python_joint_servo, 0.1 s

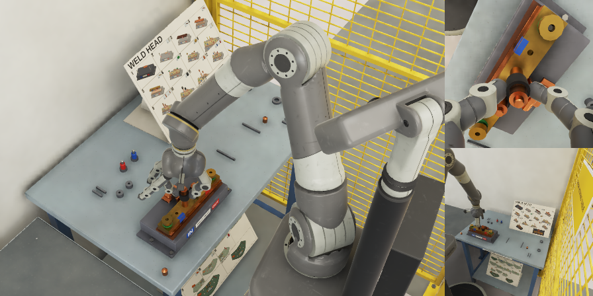R joints 43 20 33 130 -26 37 -29, 460 -86 141, 4 2 -100, 93 36 5, 22, tips 0 -25 176, 30 108 170, 0 20 178, -30 96 176. Torso joints 830. Camera -69 748 1446, 29 -59 -75, -89 -45 0
arm.servo_j([0.752, 0.344, 0.571, 2.267, -0.460, 0.653, -0.500])
arm.gripper.move(0.022)
arm.move_thumb(0.000, -0.025, 0.176)
arm.move_index(0.030, 0.108, 0.170)
arm.move_middle(0.000, 0.020, 0.178)
arm.move_ring(-0.030, 0.096, 0.176)
torso.move(0.830)

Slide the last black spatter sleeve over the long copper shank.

arm.servo_j([0.741, 0.355, 0.562, 2.270, -0.468, 0.638, -0.483])
arm.gripper.move(0.007)
arm.move_thumb(0.000, -0.015, 0.172)
arm.move_middle(0.000, 0.006, 0.173)
arm.move_ring(-0.030, 0.095, 0.176)
